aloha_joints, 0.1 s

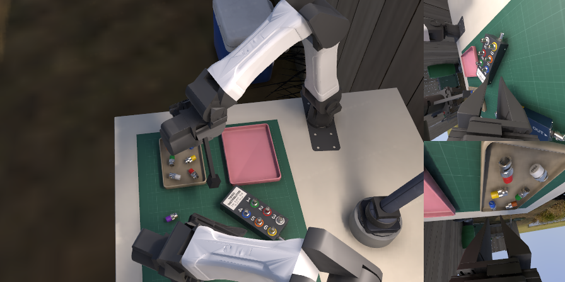R joints 28 15 106 59 132 93, 389 -216 872, 31 -59 -74, 90 44 2, 23. L joints 27 28 96 58 41 -4, 294 37 883, -38 -66 -65, 32 57 -76, 23. Camera 364 369 1719, -2 -56 -83, -100 4 0
[0.473, 0.496, 1.678, 1.021, 0.708, -0.065, 0.31, 0.490, 0.268, 1.856, 1.027, 2.302, 1.615, 0.31]

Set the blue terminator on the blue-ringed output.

[0.473, 0.498, 1.678, 1.021, 0.706, -0.068, 0.36, 0.490, 0.268, 1.858, 1.026, 2.302, 1.615, 0.31]
